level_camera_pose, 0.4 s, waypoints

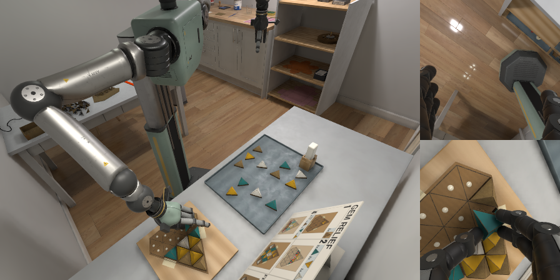R -138 733 358, 42 90 9, 90 -42 6, 17, tips 0 -18 145, 23 16 147, 0 17 146, -23 84 142. L 247 459 1272, 0 100 0, -26 0 -96, 126, tips 0 76 145, 23 -74 147, 0 -74 147, -23 -74 147. Base. Camera 1653, -5 68 73, 100 7 0
R465683340542590509590458506017t500500500i500500500m500500500r500500500 L562615568500600500474500404126t500500500i500500500m500500500r500500500 B500500500

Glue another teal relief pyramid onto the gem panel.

R465687340543590508590457504002t500505498i500495499m500495498
